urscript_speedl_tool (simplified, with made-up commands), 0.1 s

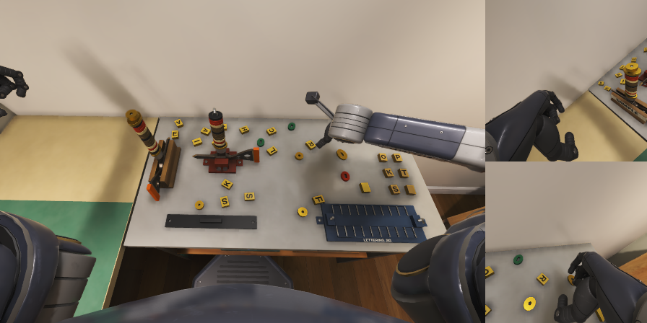R 261 524 386, -12 98 12, 72 1 69, 27, tips 16 18 107, 16 76 107, 6 43 74, -10 40 66, -22 39 59. L -492 331 328, 9 100 -1, -19 0 -98, 26, tips 16 -19 107, 16 -75 108, 6 -44 74, -10 -40 66, -21 -39 59. Base. Head 1 60. Camera 1410, 0 87 50, 100 0 0

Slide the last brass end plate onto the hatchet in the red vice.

right: speedl(in_tool([-0.138, 0.171, 0.089, -0.12, -0.02, 0.57]), a=5)
right: rq_move(182)
right: set_thumb([0.000, 0.000, 0.000])
right: set_index([0.000, 0.000, 0.000])
right: set_middle([0.000, 0.000, 0.000])
right: set_ring([0.000, 0.000, 0.000])
right: set_little([0.000, 0.000, 0.000])
left: speedl(in_tool([0.000, 0.000, 0.000, 0.00, 0.00, 0.00]), a=5)
left: rq_move(188)
left: set_thumb([0.000, 0.000, 0.000])
left: set_index([0.000, 0.000, 0.000])
left: set_middle([0.000, 0.000, 0.000])
left: set_ring([0.000, 0.000, 0.000])
left: set_little([0.000, 0.000, 0.000])
set_base([0.000, 0.000, 0.00])
set_head([0.00, 0.00])
